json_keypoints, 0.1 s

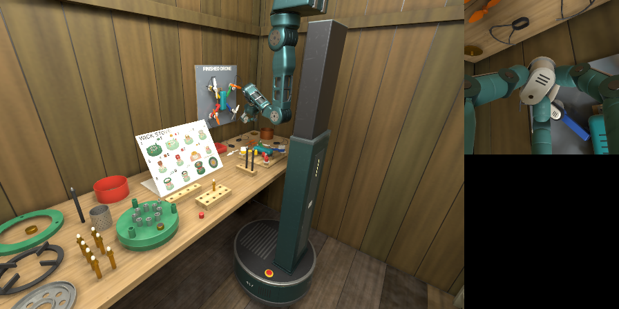R 378 -144 1014, 62 -28 -73, 75 50 43, 26, tips 0 -22 153, 18 10 152, -18 11 152. Base. Camera -443 964 1352, 59 -70 -40, -76 -65 1
{"arm": {"points": [304.4, -109.8, 1102.1, 361.1, -155.5, 1004.0, 395.6, -132.2, 1024.0], "thumb": [0.0, -22.0, 152.6], "index": [18.1, 10.4, 152.1], "middle": [-18.4, 10.6, 152.3]}, "base": [0.0, 0.0, 0.000]}

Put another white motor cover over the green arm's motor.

{"arm": {"points": [294.5, -148.3, 1087.6, 337.3, -195.1, 984.5, 361.5, -175.8, 990.7], "thumb": [0.0, -12.4, 148.9], "index": [10.1, 3.4, 148.1], "middle": [-9.5, 1.7, 147.3]}}
